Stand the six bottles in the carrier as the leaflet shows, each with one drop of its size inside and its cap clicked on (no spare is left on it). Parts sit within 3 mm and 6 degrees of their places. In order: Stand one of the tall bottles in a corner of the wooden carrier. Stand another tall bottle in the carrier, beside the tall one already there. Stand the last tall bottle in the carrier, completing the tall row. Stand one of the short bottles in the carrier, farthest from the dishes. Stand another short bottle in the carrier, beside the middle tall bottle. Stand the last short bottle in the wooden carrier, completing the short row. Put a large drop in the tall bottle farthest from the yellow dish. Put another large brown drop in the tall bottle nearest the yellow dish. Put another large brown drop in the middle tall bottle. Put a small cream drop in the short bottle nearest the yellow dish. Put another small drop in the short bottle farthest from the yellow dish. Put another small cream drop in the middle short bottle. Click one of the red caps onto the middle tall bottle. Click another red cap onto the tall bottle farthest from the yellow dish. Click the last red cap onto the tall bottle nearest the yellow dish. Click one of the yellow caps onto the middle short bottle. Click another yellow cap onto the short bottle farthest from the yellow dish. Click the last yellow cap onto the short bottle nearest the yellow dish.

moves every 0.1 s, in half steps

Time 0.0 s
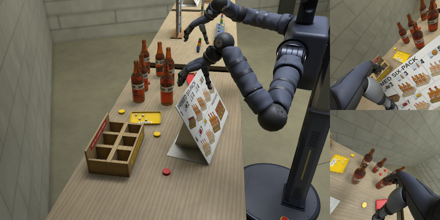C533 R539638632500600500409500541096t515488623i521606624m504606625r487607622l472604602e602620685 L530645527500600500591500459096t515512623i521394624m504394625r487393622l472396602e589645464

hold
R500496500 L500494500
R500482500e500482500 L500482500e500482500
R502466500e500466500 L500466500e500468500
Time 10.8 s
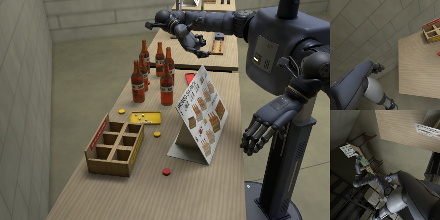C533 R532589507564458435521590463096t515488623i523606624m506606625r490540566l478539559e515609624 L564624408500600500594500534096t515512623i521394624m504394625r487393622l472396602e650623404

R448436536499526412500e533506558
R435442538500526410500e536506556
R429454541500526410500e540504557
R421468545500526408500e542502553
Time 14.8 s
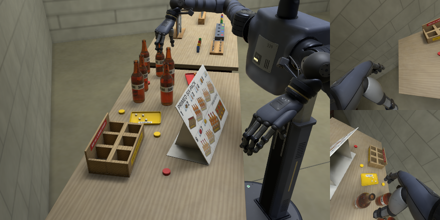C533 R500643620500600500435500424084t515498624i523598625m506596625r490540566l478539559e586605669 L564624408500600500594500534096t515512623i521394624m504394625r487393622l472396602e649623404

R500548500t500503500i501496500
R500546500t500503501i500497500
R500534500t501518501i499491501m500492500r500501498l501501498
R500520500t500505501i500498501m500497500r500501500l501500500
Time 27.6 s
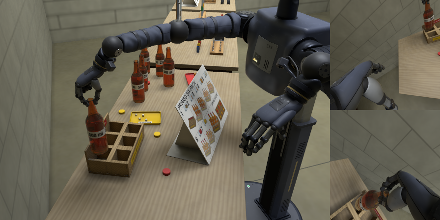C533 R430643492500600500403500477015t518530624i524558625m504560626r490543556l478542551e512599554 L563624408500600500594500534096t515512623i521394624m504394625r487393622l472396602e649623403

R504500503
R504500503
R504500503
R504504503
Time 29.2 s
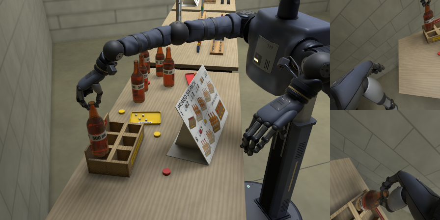C533 R430646492500600500403500476017t515528624i524559625m509561625r490543556l478542551e512601554 L564624408500600500594500534096t515512623i521394624m504394625r487393622l472396602e649624403

R499488504
R499480504t503523492m496481490
R502474502
R504472501
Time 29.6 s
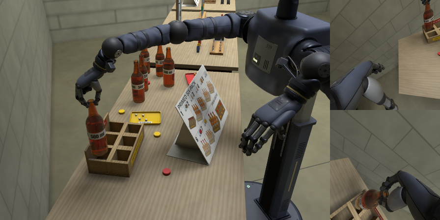C533 R430644493500600500403500476017t517529624i524559626m508561625r490543556l478542551e512600555 L563624408500600500594500534096t515512623i521394624m504394625r487393622l472396602e649623403

R504478499i499495498
hold
hold
hold
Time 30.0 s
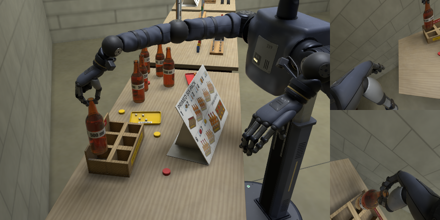C533 R430643492500600500403500476017t518529624i524559625m508561625r490543556l478542551e512599554 L563624408500600500594500534096t515512623i521394624m504394625r487393622l472396602e649623403

hold
hold
hold
R504496501
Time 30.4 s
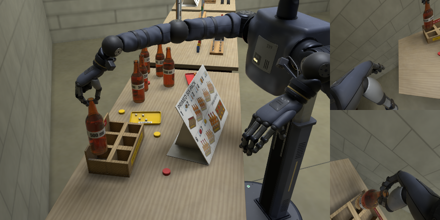C533 R430643492500600500403500476017t518529624i525559625m508561625r490543556l478542551e512599554 L563624408500600500594500534096t515512623i521394624m504394625r487393622l472396602e649623403

hold
R504498503
R504498503
R504500503
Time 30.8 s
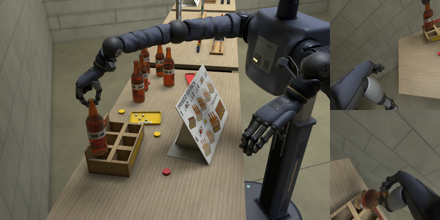C533 R430644492500600500403500476017t518529624i525559625m508561625r490543556l478542551e512600555 L563624408500600500594500534096t515512623i521394624m504394625r487393622l472396602e649623403

R504498501
R504500501e500496502
R504504501e499498504
R502506500e502502502
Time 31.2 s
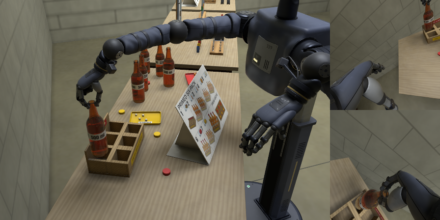C533 R430646492500600500403500476017t518529624i525559625m508561625r490543556l478542551e511600556 L563624408500600500594500534096t515512623i521394624m504394625r487393622l472396602e649624403

R502508500e502506500
R504508501e500506502
R504506501t499523492i499496499m497482491e500502502
R502500500
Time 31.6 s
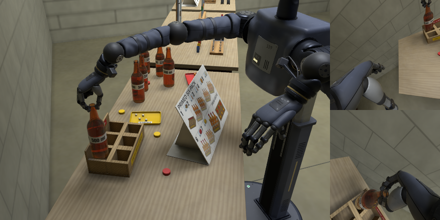C533 R430649492500600500403500476017t518529624i524559625m507561626r490543556l478542551e511602556 L563624408500600500594500534096t515512623i521394624m504394625r487393622l472396602e649623403

R502496500
hold
R504494501
hold
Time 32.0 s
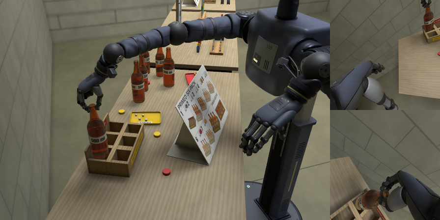C533 R430649492500600500403500476016t518529624i524559626m506560626r490543556l478542551e511602556 L563624408500600500594500534096t515512623i521394624m504394625r487393622l472396602e649623403

hold
R502500502
R502510502
R504522501
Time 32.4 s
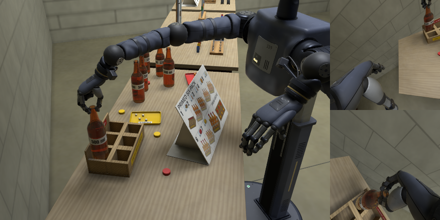C533 R430652492500600500403500476016t518529624i524559626m506560626r490543556l478542551e511603556 L563624408500600500594500534096t515512623i521394624m504394625r487393622l472396602e649623403

R504528501t498523492i499495498m499483491
R502532500
R502528500
R504522501
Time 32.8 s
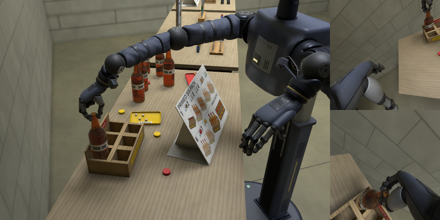C533 R431660492500600500403500476016t517529624i524559625m505561626r490543556l478542551e511607555 L563624408500600500594500534096t515512623i521394624m504394625r487393622l472396602e649623403

R502514500
R502506502
R504500501
hold
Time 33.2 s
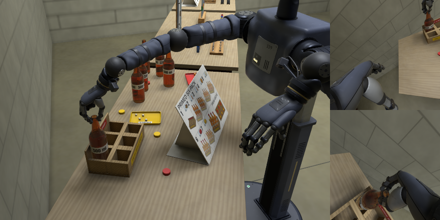C533 R430662492500600500403500476016t516529624i524559625m505561626r490543556l478542551e512609555 L563624408500600500594500534096t515512623i521394624m504394625r487393622l472396602e649623403

R502496500
hold
hold
R504500503t498517495i499497499m500487494
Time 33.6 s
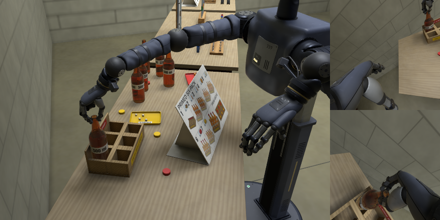C533 R430662492500600500403500476016t516529624i524559625m505561626r490543556l478542551e512609555 L563624408500600500594500534096t515512623i521394624m504394625r487393622l472396602e649623403

Rt499506499i500499500m500495499
R502498500t500499500i500501500m500501500
Rt500498500i500502500m500502500
R502492500t500497500i500503500m500503499
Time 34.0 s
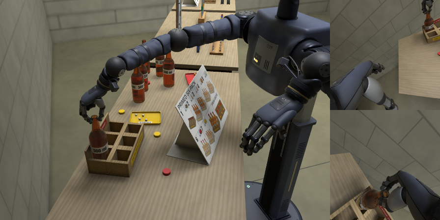C533 R431662492500600500403500476021t516527624i524561625m506564626r490543556l478542551e512609555 L564624408500600500594500534096t515512623i521394624m504394625r487393622l472396602e649624403

R502484502t500496500i500504500m500503499
R502470509t499490500i500513500m500513499r500499502l500500503
R507458518500502500500t499483500i500521500m500520500r500498506l500499503
R516456542500504500500t499477500i500525500m500524500r500499504l501498506
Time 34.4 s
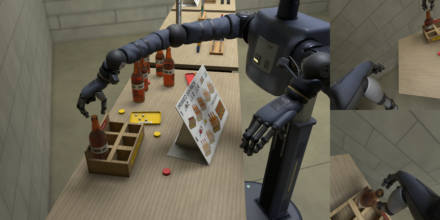C533 R432655495500600500403500477052t515513625i524579626m506581626r490541560l478541554e510606560 L564624408500600500594500534096t515512623i521394624m504394625r487393622l472396602e649624403

R525462568500506500500t500484500i499519500m501517500l501499503e474468607
R534472597500510500500r500500502l500500503
R542484615498512498500t500498500l500500502
R545488619498512498500r500500502
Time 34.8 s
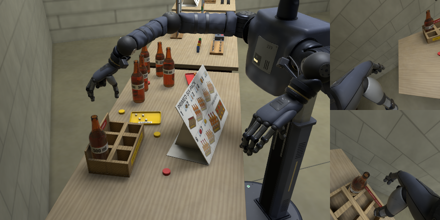C533 R440649517499600499401499485078t515500625i523593626m507593626r490541563l478540558e506600587 L564624408500600500594500534096t515512623i521394624m504394625r487393622l472396602e649624403

R545486619500512498500r500500502
R545488619500512498500r500500502l501500501e524486621
R545492619500510498500
R547498620500510498500r500499501
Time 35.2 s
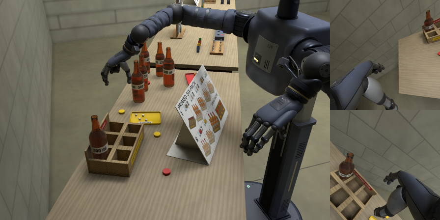C533 R450647543499600499400499493078t515501625i523593626m507593626r490541565l479540559e511598615 L564624408500600500594500534096t515512623i521394624m504394625r487393622l472396602e649623403

R549502620500512498500r500499501l500499501
R549504620503512496500
R547504620503512496500
R548504618500512498500e574500590
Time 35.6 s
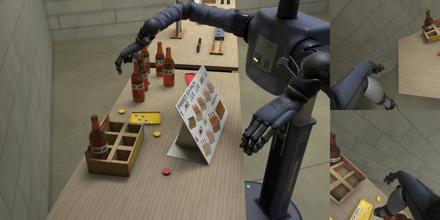C533 R461648569499600500400499503078t515501625i523593626m507593626r490540566l478539560e523600637 L563624408500600500594500534096t515512623i521394624m504394625r487393622l472396602e649624403

R550506618500512498500
R550506618500512498500
R550506618500512498500
R548506618500512500500
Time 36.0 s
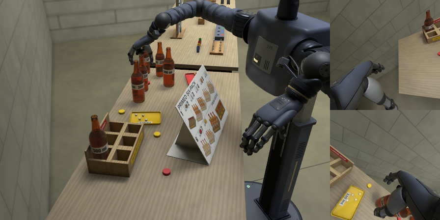C533 R472649595500600499401500512078t515501625i523593626m507593626r490540566l478539560e543602655 L564624408500600500594500534096t515512623i521394624m504394625r487393622l472396602e649623403

R548504618500512500500
R550504616500512498500
R550504616500512498500
R548504618502512498500
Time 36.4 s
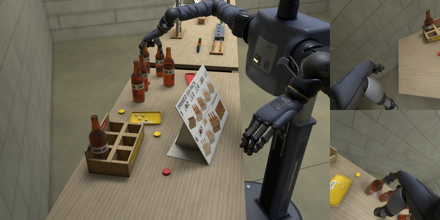C533 R483650622500600500402500522078t515501625i523593626m507593626r490540566l478539560e568605666 L564624408500600500594500534096t515512623i521394624m504394625r487393622l472396602e649623403

R548506616502512500500
R548506616500512500500e600514508
R548504618500512500500
R548504618500512500500
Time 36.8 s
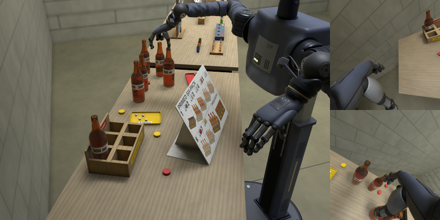C533 R494651648500600500405500530078t515501625i523593626m507593626r490540566l478539560e591608669 L564624408500600500594500534096t515512623i521394624m504394625r487393622l472396602e649623403

R548506614500510498500
R543504602500510500500e563510490
R537504589500510500500e547512491
R526504562
